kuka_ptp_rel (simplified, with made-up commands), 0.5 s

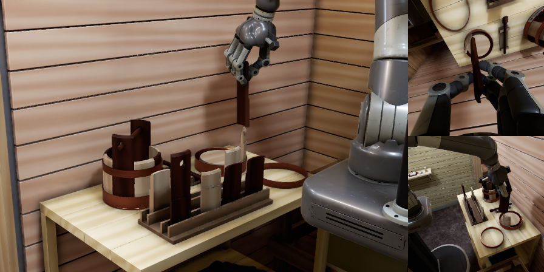R joints 64 22 49 97 -30 57 -96, 625 -228 308, 33 -2 -94, 35 93 10, 2, tips 0 -15 176, 30 13 178, 0 10 178, -30 15 178. Torso joints 804. Base. Camera -373 1008 630, 65 -69 -31, -73 -69 2

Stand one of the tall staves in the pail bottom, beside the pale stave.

PTP_REL {A1 0.23, A2 14.20, A3 1.10, A4 -10.77, A5 -3.45, A6 0.21, A7 -20.37}
GRIP(0.0)
SET_ring({ring_x 0.0, ring_y -1.0, ring_z -0.9})
